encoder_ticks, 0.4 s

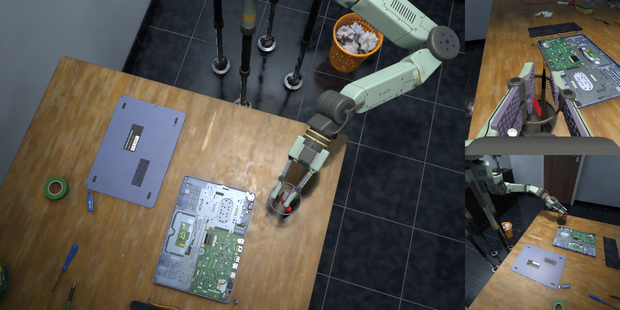R joints -40 72 89 132 144 46 137, 660 -357 123, 47 -80 -37, -87 -50 0, 22. Torso joints 586. Camera 737 -540 1067, -23 12 -97, 47 88 0
1594,2864,3057,3544,3682,2567,3606,22,586

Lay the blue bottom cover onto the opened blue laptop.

1597,2882,3039,3548,3661,2573,3602,21,586
